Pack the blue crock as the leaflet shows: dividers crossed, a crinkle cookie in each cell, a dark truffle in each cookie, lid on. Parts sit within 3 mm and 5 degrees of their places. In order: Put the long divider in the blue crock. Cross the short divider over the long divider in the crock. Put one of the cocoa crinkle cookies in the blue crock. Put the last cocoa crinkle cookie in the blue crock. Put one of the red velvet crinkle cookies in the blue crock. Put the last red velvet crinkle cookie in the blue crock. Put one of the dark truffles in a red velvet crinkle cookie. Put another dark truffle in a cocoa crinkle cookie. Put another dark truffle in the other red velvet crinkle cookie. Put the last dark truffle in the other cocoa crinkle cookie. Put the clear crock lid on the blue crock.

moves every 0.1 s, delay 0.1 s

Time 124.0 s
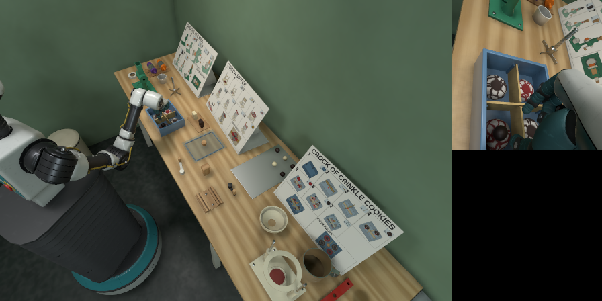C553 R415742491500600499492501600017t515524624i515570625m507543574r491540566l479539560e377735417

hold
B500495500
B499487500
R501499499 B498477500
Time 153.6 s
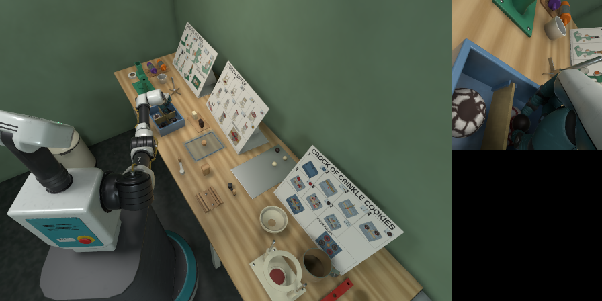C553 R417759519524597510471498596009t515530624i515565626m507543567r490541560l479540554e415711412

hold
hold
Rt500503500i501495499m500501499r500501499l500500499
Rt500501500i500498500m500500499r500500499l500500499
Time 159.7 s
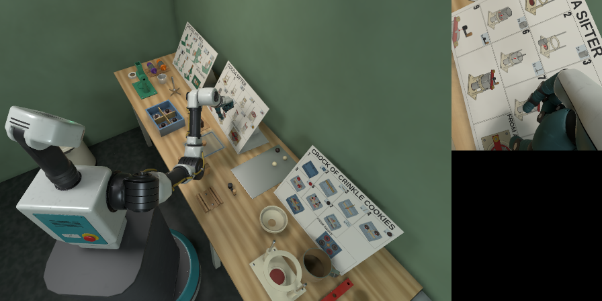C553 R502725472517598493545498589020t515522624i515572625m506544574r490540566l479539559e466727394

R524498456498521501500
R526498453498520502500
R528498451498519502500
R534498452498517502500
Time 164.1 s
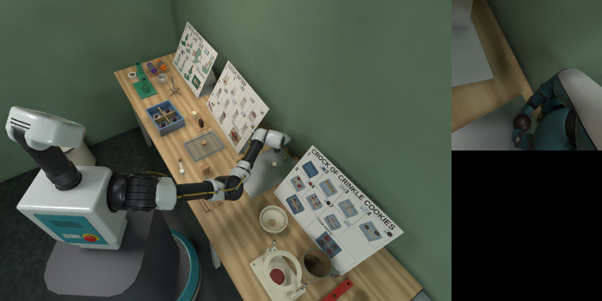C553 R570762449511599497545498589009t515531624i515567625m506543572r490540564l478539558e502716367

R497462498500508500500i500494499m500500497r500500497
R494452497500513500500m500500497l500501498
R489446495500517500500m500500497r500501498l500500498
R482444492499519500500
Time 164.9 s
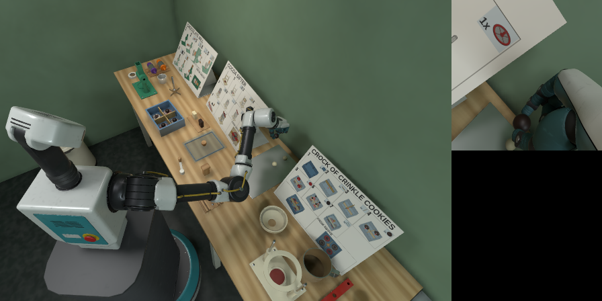C553 R558726444510599494574497567009t515531624i515566625m506544567r490541560l479540554e508709360

R446474487499507501500
R442486493499503501500
R440494502499499501500
R442500515499496501500
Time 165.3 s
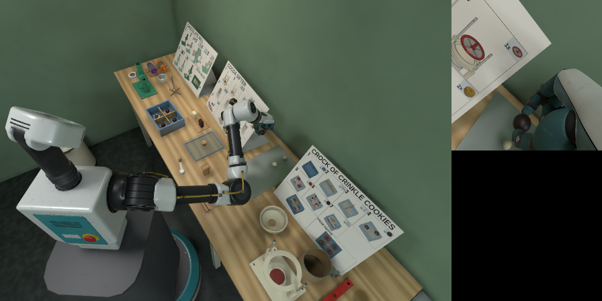C553 R541718441510599492579497561009t515531624i515566625m506544567r490541560l479540554e507711359

R445502528499492501500
R450503538499489500500
R454502543499486500500
R459503545499483500500
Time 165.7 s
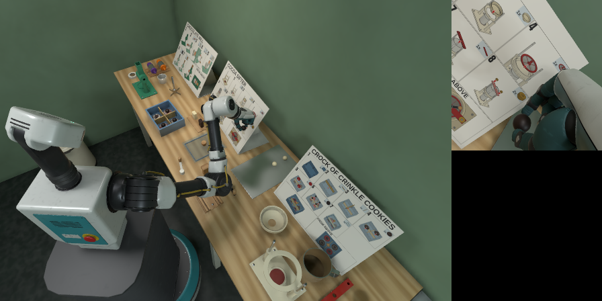C553 R520719450510599493574498568009t515531624i515566625m506544567r490541560l479540554e488725379

R461503546499481500500
R462504545500480500500
R461504543500479500500
R461505539500479500500
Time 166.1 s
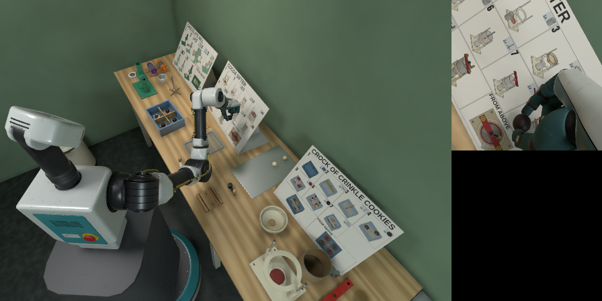C553 R505721469511599494555499584009t515531624i515566625m506544567r490541560l479540554e469725395

R459505535501480500500
R457507532501480500500
R455508529501479501500
R453509526500479501500
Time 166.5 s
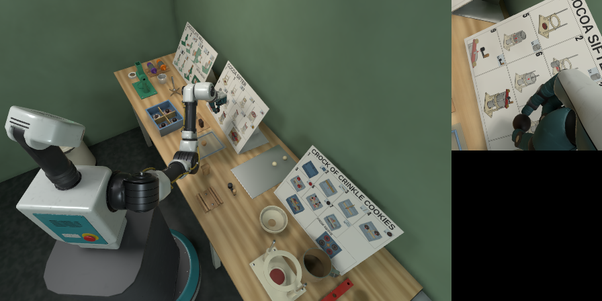C553 R489724484512599497530499596009t515531624i515566625m506544567r490541560l479540554e457723402

R451511524500479500500
R450514523500480500500
R451517521500480501500
R455519519500481501500
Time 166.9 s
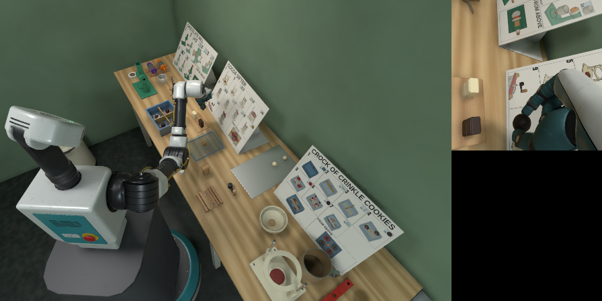C553 R468730496512599500498500600009t515531624i515566625m506544567r490541560l479540554e444721407

R461520516501483501500
R470522512501486500500
R480522508500489500500
R488518504500492500500
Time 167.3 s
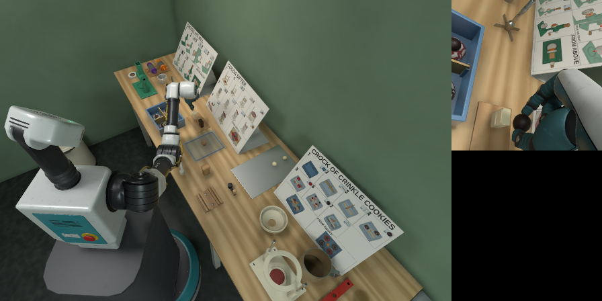C553 R455737502511599502478500598009t515531624i515566625m506544567r490541560l479540554e440720407

hold
hold
hold
hold
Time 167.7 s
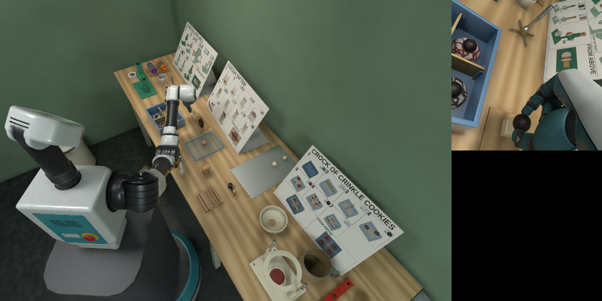C553 R453742503511599503471500596009t515531624i515566625m506544567r490541560l479540554e439721407

hold
B501508500
B501521500
B502535500
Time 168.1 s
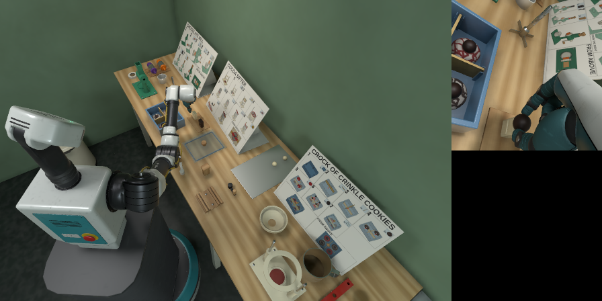C553 R452743504511599503471500596009t515531624i515566625m506544567r490541560l479540554e438721407

B503546500
R495497499 B504555500
B504561500
B504560500
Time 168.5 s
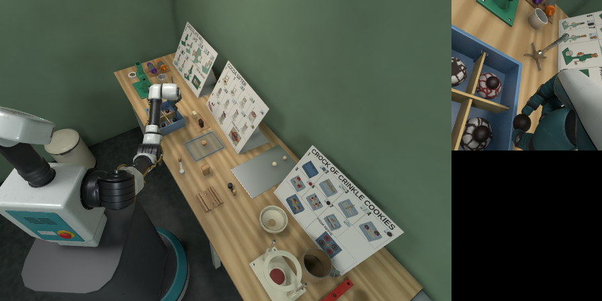C553 R426742507511599503471500596009t515531624i515566625m506544567r490541560l479540554e412721410

B504557500
B504550500
B503539500
B501526500
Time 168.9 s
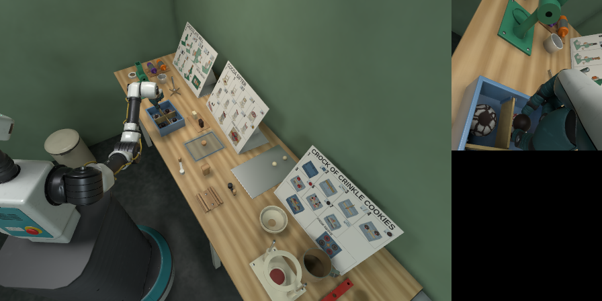C553 R406742509511599503471500596009t515531624i515566625m506544567r490541560l479540554e396721412

B500512500
Rt499505499i501493498r499501499
hold
hold
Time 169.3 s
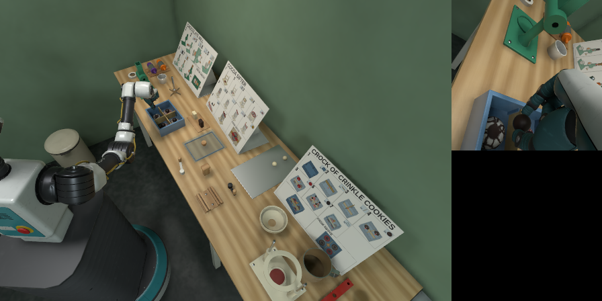C553 R403742509511599503471500596009t514530625i515565625m506544567r490542559l479540554e389721413

hold
Rt502506498i501495499
hold
hold
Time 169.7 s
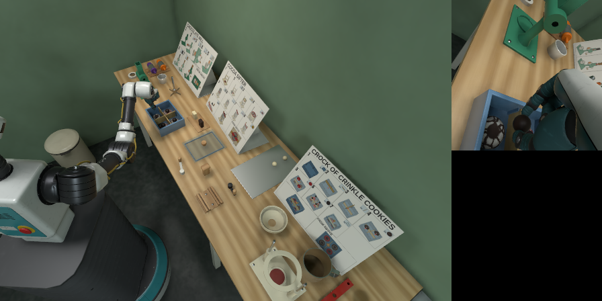C553 R402742509511599503471500596009t515530624i515565625m506544567r490542559l479540554e389721413

hold
hold
hold
R499505498501500500500
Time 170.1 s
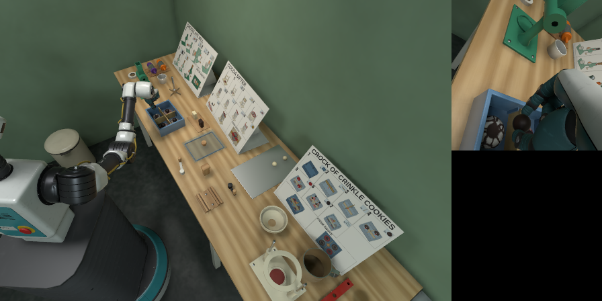C553 R402742509511599503471500596009t515531624i515566625m506544567r490542559l479540554e389721413

R499513497503500501500
R499522497
R499525498
R499524499
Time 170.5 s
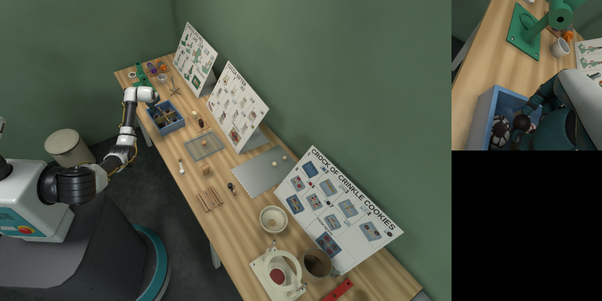C553 R402749509510599506471497596009t515531624i515566625m506544567r490542559l479540554e389724411

R499521499
R499515499
R499512498
R499507498
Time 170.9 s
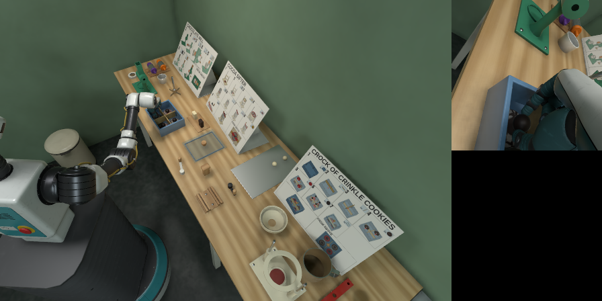C553 R402757509510599506471498596009t515531624i515566625m506544567r490542559l479540554e389726409

R499503499
R499500500
hold
hold
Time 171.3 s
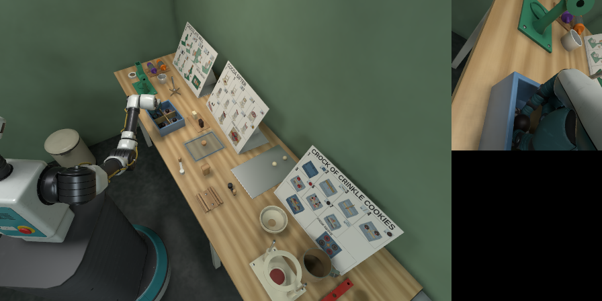C553 R402759509510599506471497596009t515531624i515566625m506544567r490542559l479540554e389727408

hold
Rt500503499i500497499
Rt500499500i500499500
Rt500498500i500502500
Rt500497500i500504500
hold
Rt500497500i500501500m500500501r500500501l500500501
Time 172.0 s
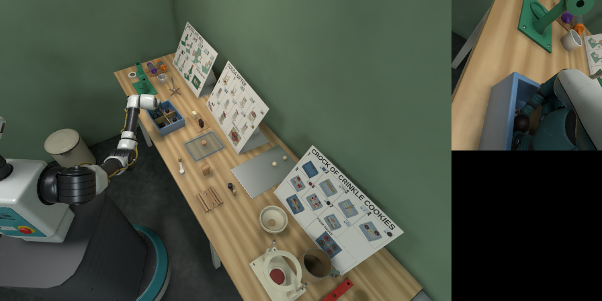C553 R402759509510599506471497596013t515528624i515568625m506544567r490542559l479540554e389727408

Rm500500504r500498503l500500502
Rt500498500m500500506r500499505
R499497499m500500502r500499505l500500502
R499494499m500500502r500500502
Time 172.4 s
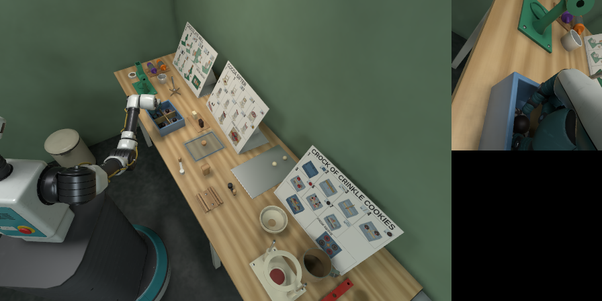C553 R402759509510599506471497596016t515525624i515569625m506543570r490540562l478540555e389727408

R499489499m500500502r500500502l500500502
R499483499i500501500
R499477499m500500502
R499473499l501500501
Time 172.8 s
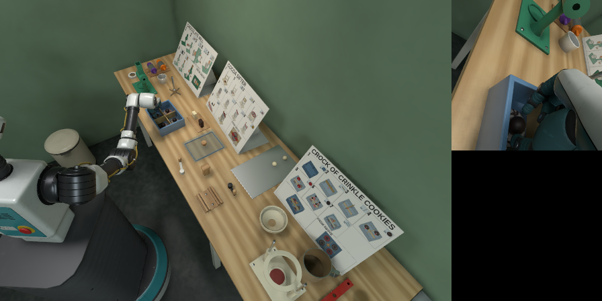C553 R402756509510599506471497596016t514525624i515569625m506543573r490540565l478540557e389727409

R499471499
R499469499i500499500
R499475499l500499501
R499485499
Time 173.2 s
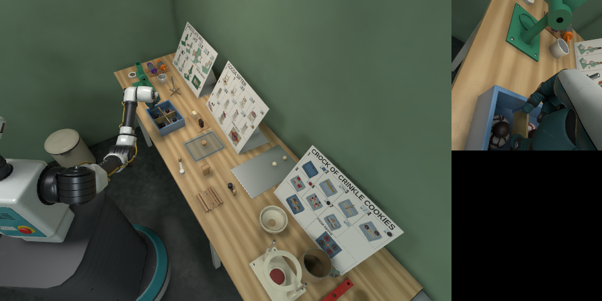C553 R402746509510599506471497596017t514525624i515570625m506543574r490540566l479540558e389724411

hold
Rl501500501
hold
hold
Rt500496501i500505501m500500505
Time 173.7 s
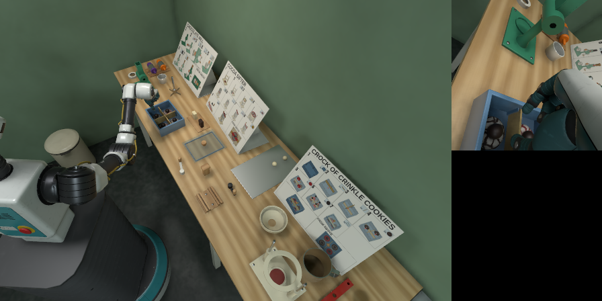C553 R402742509510599506471497596016t514525624i515569625m506543574r490540566l479539560e389722412

Rt500485502i502517502m499503520
Rt500473501i505527501m498524542
Rt501472499i505529498m498552545
Rt501478497i506519497m501553528
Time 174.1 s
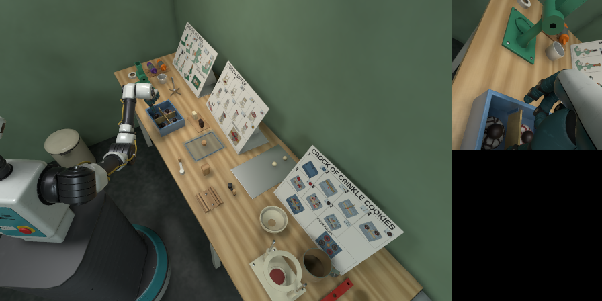C553 R402742509510599506471497596054t514505626i519592627m505555608r490540566l479539560e389722412

Rm502538508
Rm502518499
Rt500498499
R501498498t500505501i501494501m500494500
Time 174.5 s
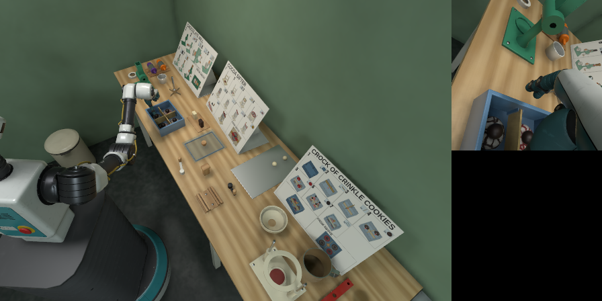C553 R402742509510599506471497596096t515489623i523604625m506604625r490540566l479539560e389722412

R511498493499498500500t500516501i500488501m500488500
R523498486499497501500i500490500m500488500
R536498479499495501500t500512500i500494499m500488500
R544499474499495502500t500512500i500493499m500488500
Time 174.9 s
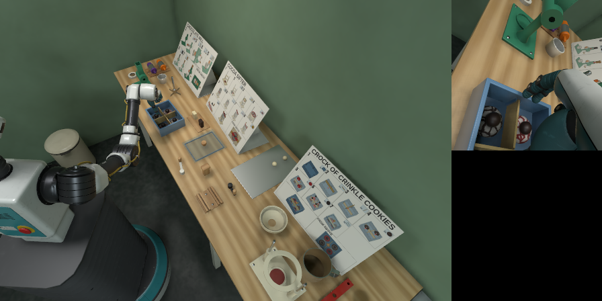C553 R408742506509599505469498595074t515503624i523592626m506593625r490540566l479539560e393723411

R549499470499495502500t500514500i500490500m500488500
R550498469499495502500t500512500i500490500m500488500
R550497468499496501500t500508500i500489500m500493500
R551498467498497501500t500502500i500490500m500495500
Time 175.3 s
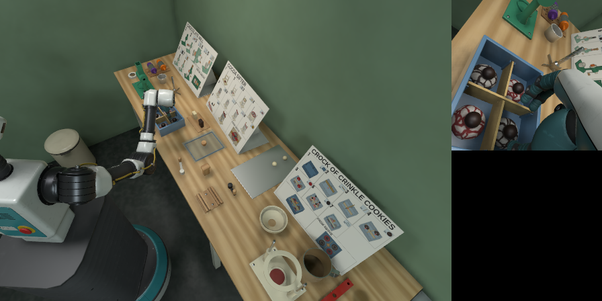C553 R427742494507600505462498593046t515518625i523581626m506577625r490540566l479539560e411727403

R551498467498498502500t500502500i500495500m500497500
R552498467498498502500
R551498467499497502500t500505499i500498499m500496499r500500498l500500498
R550498466499497501500t500502500m500499500r501500500l500500499
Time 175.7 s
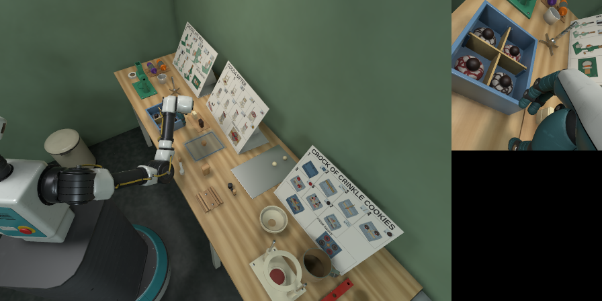C553 R448742481505600502459500591038t515520625i523574626m506573625r490540566l479539560e431725391

R548500464499496501500t500499500i500499500r500500501l500500501
R545502463499496502500l500500501
R538506465499495502500t500499500
R531510470499495502500
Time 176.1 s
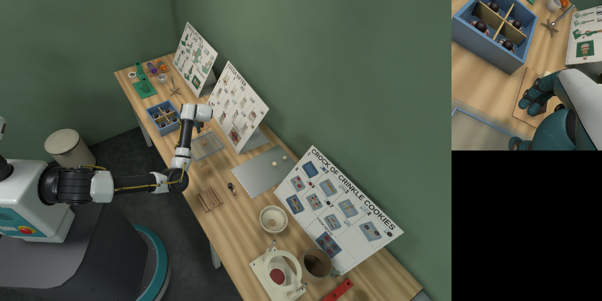C553 R468744465502600501454500589037t515521624i523573626m506572625r490540566l478539560e451716373

R521515478499496502500
R514517485499497502500
R506511492499498501500
hold
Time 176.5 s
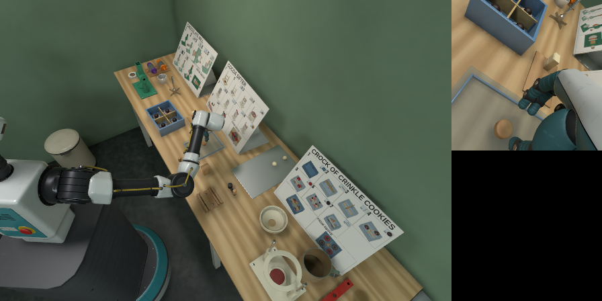C553 R475750459500600500450500586037t515521624i523573626m506572625r490540566l478539560e455713368

hold
hold
hold
R495507498
R493515498500499500500
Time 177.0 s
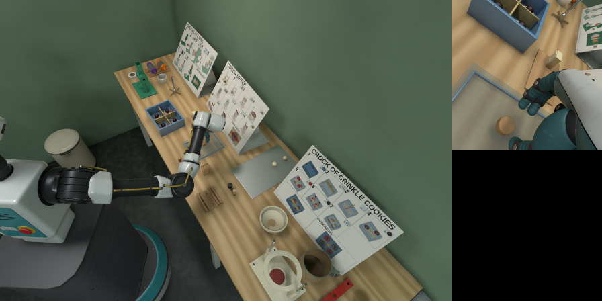C553 R475750459500600500449500586037t515521624i523573626m506572625r490540566l478539560e455713368

R493521498
R497520499
R499515499
R499509499
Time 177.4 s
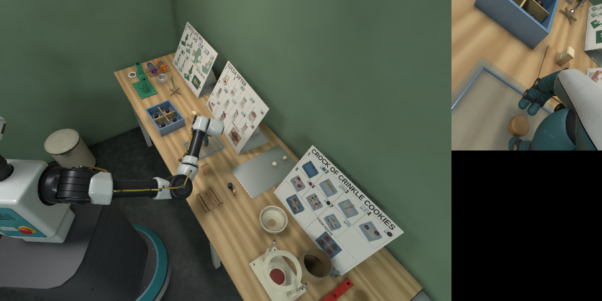C553 R473759459500600500449500586037t515521624i523573626m506572625r490540566l478539560e453716368

hold
hold
R499498499
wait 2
Rt500505500i500495500m500495500
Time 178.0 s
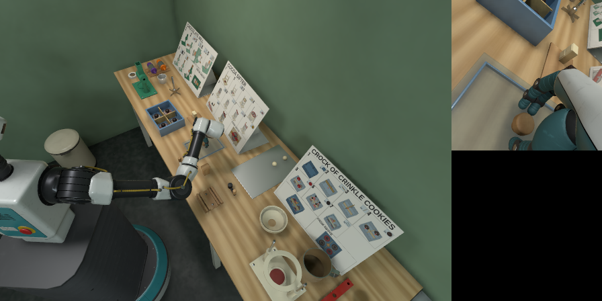C553 R473761459500600500449500586037t515521624i523573626m506572625r490540566l478539560e452718368

hold
Rt500505500i500494500m500495500
Rt500504500i500494500m500495500
Rt500504500i500494500m500495500
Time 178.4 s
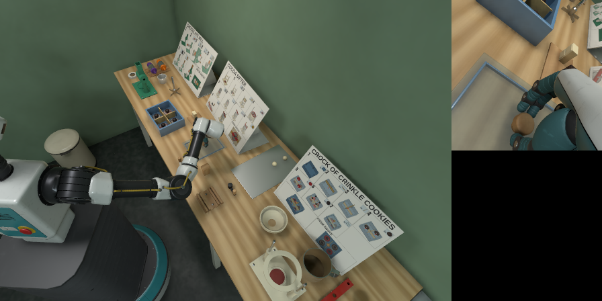C553 R473761459500600500449500586025t515526624i523566626m506566625r490540566l478539560e452718368

Rt500499500i500494500m500495500
Rt500503499i500498499m500498499
Rt501512497i499495498m500495498r500500498l501500498
Rt502522494i499493497m500493497r500500497
